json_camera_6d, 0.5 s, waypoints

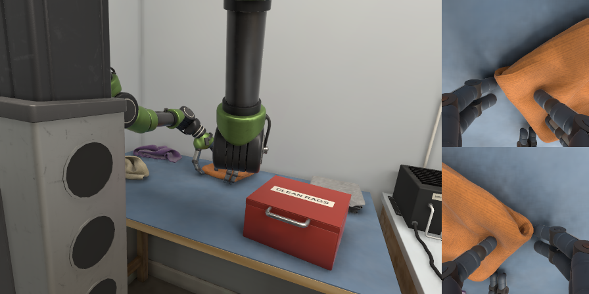R 31 113 1048, -30 86 41, -4 42 -91, 46, tips 0 -32 146, 12 31 147, -12 31 147. L -50 92 1108, 16 98 7, 92 -18 34, 46, tips 0 32 146, 12 -31 147, -12 -31 147. Base. Camera 397, 7 -97 -25
{"right": {"position": [0.031, 0.113, 1.048], "rotation": [0.952, 0.291, 0.097, -0.036, 0.419, -0.907], "gripper": 0.046, "thumb": [0.000, -0.032, 0.146], "index": [0.012, 0.031, 0.147], "middle": [-0.012, 0.031, 0.147]}, "left": {"position": [-0.050, 0.092, 1.108], "rotation": [-0.346, -0.007, 0.938, 0.924, -0.176, 0.339], "gripper": 0.046, "thumb": [0.000, 0.032, 0.146], "index": [0.012, -0.031, 0.147], "middle": [-0.012, -0.031, 0.147]}, "base": [0.000, 0.000, 0.000]}

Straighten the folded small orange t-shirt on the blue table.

{"right": {"position": [0.030, 0.115, 1.047], "rotation": [0.952, 0.291, 0.097, -0.035, 0.419, -0.907], "gripper": 0.036, "thumb": [0.000, -0.027, 0.145], "index": [0.012, 0.027, 0.146], "middle": [-0.012, 0.026, 0.147]}, "left": {"position": [-0.051, 0.093, 1.109], "rotation": [-0.347, -0.009, 0.938, 0.924, -0.175, 0.340], "gripper": 0.036, "thumb": [0.000, 0.027, 0.145], "index": [0.012, -0.026, 0.146], "middle": [-0.012, -0.026, 0.147]}, "base": [0.000, 0.000, 0.000]}
